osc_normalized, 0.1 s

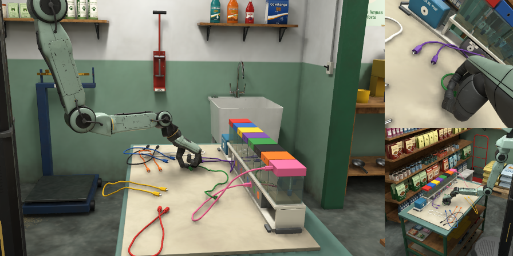R 628 45 9, 0 0 -100, 96 -29 0, 0, tips 23 48 128, 25 63 129, 8 54 76, -14 52 68. Base. Camera 31 -1440 595, 37 90 -24, 93 -37 2

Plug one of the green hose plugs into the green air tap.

[-0.001, -0.003, 0.038, 0.000, 0.000, 0.000, 1.00, 0.000, -0.006, 0.007, 0.000, 0.005, 0.007, 0.000, 0.000, 0.000, 0.000, 0.000, 0.000, 0.000, 0.000, 0.000]
